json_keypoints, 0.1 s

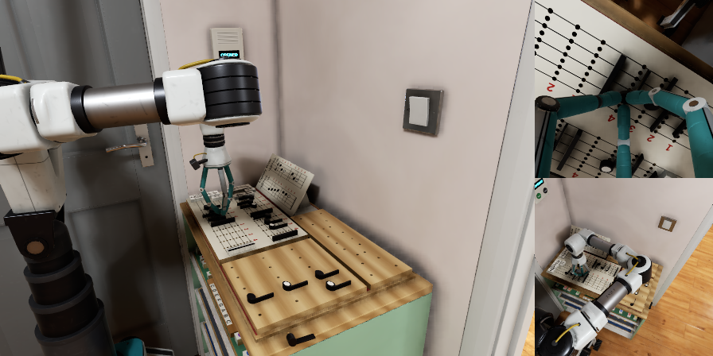R 451 23 840, 0 0 -100, -6 100 0, 6, tips 0 -10 199, 8 5 199, -8 5 199. Base. Camera 280 -841 1249, 33 88 -34, 93 -37 -5
{"arm": {"points": [450.1, 23.1, 959.7, 451.4, 9.8, 839.8, 449.9, 36.1, 839.7], "thumb": [0.0, -9.8, 199.2], "index": [8.1, 4.7, 199.2], "middle": [-8.2, 4.7, 199.2]}, "base": [0.0, 0.0, 0.000]}

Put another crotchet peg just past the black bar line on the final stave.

{"arm": {"points": [449.2, -9.5, 965.5, 455.5, -27.0, 845.5, 443.5, 8.4, 845.5], "thumb": [0.0, -14.3, 199.9], "index": [12.5, 7.5, 199.8], "middle": [-12.6, 7.1, 199.8]}, "base": [-0.1, 0.0, 0.000]}
